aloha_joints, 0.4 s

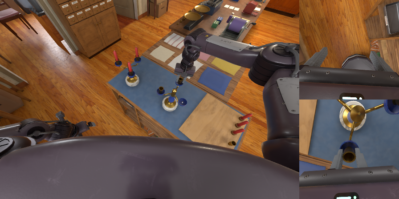R joints 89 20 -108 60 -74 8 141, 594 -162 974, 0 0 -100, 18 98 0, 30. L joints 48 107 -104 137 -25 -40 -48, 233 394 921, 25 18 -95, 57 -82 -1, 110. Torso joints 847. Base. Camera 120 6 1540, 48 4 -88, 8 -100 0
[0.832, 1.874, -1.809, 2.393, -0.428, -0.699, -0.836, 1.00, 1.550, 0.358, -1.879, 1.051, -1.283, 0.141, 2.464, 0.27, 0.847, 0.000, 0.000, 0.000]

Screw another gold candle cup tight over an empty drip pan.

[0.832, 1.873, -1.809, 2.394, -0.429, -0.700, -0.835, 1.00, 1.543, 0.363, -1.864, 1.049, -1.286, 0.136, 2.504, 0.37, 0.847, 0.000, 0.000, 0.000]
